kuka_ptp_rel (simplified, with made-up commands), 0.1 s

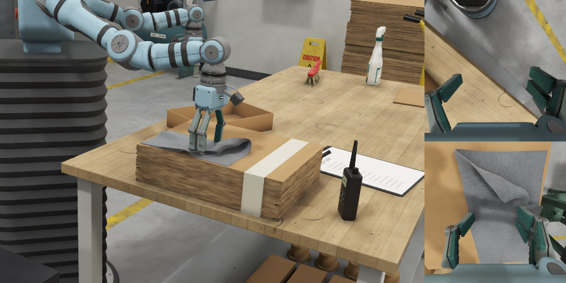R joints 51 49 43 28 -103 -165, 390 -584 115, -2 -2 -100, -76 -65 3, 85. L joints 63 0 41 0 -104 0, 552 213 106, 0 0 -100, 0 100 0, 120. Torso joints 410. Camera -13 -1875 588, 29 90 -33, 96 -28 6

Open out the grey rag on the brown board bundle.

R: PTP_REL {A1 0.25, A2 0.29, A3 -1.33, A4 0.23, A5 0.50, A6 -0.86}
R: GRIP(102.6)
L: PTP_REL {A1 0.03, A2 0.00, A3 -0.08, A4 0.00, A5 0.04, A6 0.00}
